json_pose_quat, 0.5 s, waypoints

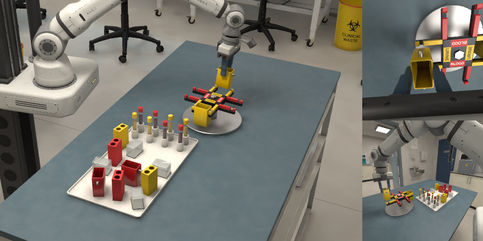R 691 168 177, -7 2 -100, -27 -96 0, 35. Base. Camera 921 -1674 1093, -18 83 -53, 97 23 3
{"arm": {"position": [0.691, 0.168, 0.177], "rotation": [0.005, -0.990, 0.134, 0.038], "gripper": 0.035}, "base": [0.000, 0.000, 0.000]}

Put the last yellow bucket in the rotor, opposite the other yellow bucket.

{"arm": {"position": [0.691, 0.169, 0.167], "rotation": [0.005, -0.991, 0.130, 0.039], "gripper": 0.000}}
